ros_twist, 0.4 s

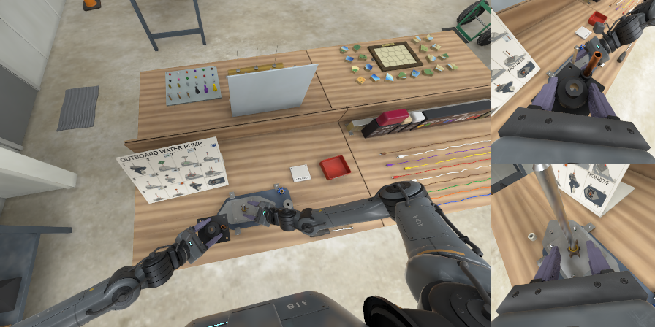R 310 -46 112, 40 65 -64, 86 -52 0, 51. L 250 106 272, 37 -67 -64, -88 -48 0, 59. Base. Head -12 69. Camera 215 -11 967, 36 -7 -93, -20 -98 0

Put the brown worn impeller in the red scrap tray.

right_twist: {linear: {x: 0.026, y: 0.045, z: -0.061}, angular: {x: 0.00, y: 0.00, z: 0.00}}
right_gripper: {position: 0.051}
left_twist: {linear: {x: 0.000, y: 0.000, z: 0.000}, angular: {x: 0.00, y: 0.00, z: 0.00}}
left_gripper: {position: 0.049}
cmd_vel: {linear: {x: 0.000, y: 0.000}, angular: {z: 0.000}}
head: {pan: 0.00, tilt: 0.00}
